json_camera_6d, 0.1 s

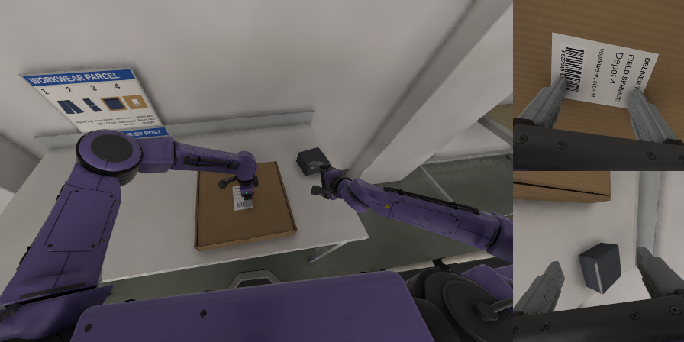R 227 22 664, -27 -21 94, -23 -93 -27, 94. L -40 100 733, 0 58 81, -17 -80 57, 81. Base. Head -6 54. Camera 741, 0 -58 -81
{"right": {"position": [0.227, 0.022, 0.664], "rotation": [-0.935, 0.289, -0.204, -0.229, -0.934, -0.275], "gripper": 0.094}, "left": {"position": [-0.040, 0.100, 0.733], "rotation": [-0.986, 0.133, -0.100, -0.167, -0.802, 0.573], "gripper": 0.081}, "base": [0.000, 0.000, 0.000], "head": [-0.099, 0.949]}

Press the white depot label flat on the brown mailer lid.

{"right": {"position": [0.227, 0.021, 0.664], "rotation": [-0.935, 0.289, -0.204, -0.229, -0.934, -0.274], "gripper": 0.094}, "left": {"position": [-0.055, 0.099, 0.730], "rotation": [-0.987, 0.130, -0.090, -0.158, -0.826, 0.541], "gripper": 0.082}, "base": [0.000, 0.000, 0.000], "head": [-0.101, 0.949]}
